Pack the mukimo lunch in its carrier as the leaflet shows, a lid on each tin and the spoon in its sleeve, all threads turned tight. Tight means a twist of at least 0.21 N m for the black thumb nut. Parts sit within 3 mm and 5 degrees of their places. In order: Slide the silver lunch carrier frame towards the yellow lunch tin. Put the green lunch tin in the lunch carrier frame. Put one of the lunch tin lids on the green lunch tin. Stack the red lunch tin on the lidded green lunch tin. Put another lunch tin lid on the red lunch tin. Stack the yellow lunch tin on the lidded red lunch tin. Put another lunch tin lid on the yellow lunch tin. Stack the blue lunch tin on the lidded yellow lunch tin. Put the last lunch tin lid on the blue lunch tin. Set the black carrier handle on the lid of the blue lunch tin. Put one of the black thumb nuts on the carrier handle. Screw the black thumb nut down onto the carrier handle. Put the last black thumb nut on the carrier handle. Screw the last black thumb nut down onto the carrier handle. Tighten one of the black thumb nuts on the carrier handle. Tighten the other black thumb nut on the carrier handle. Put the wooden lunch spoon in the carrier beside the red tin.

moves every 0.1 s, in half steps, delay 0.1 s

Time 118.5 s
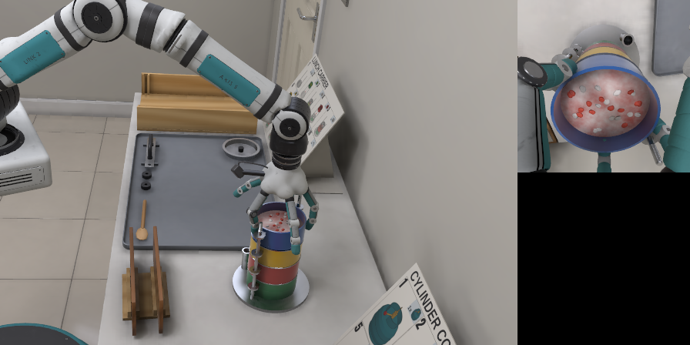C532 R530704521501600501583499556110t500441647i612464629m537554648r462553648l391465631e437600533

Rt500492501m502503501r496505500
R497500501t500494501m503504500r496505500
Rt500494501m505506499r496505500
Rt500494501m506507499r496505500
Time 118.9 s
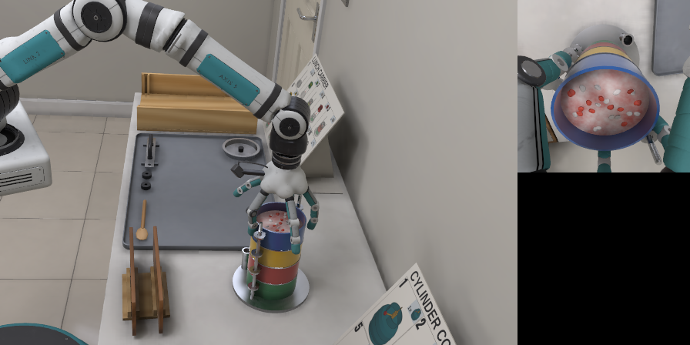C532 R530704521501600501583499556125t500432648i612464629m540558649r458559649l391465631e437600533

Rt500494500m506506499r495505499
Rt500493500m505505499r495505499
Rt500493499m505505499r496505499
Rt500493499m504505499r497505499
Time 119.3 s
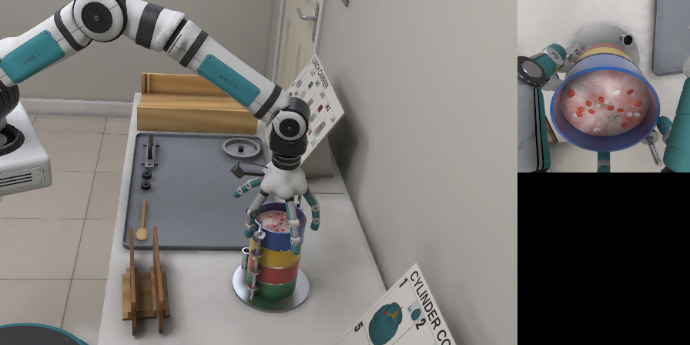C532 R530705521501600501583499556143t500423649i612464629m547566648r453565648l391465631e437600533

Rt500493499m503504499r497504499
Rt500494499r498503499
R498494499t500502499i501500500m500500499r500500499l496499498
R498470499t500510499m498497499r503496499
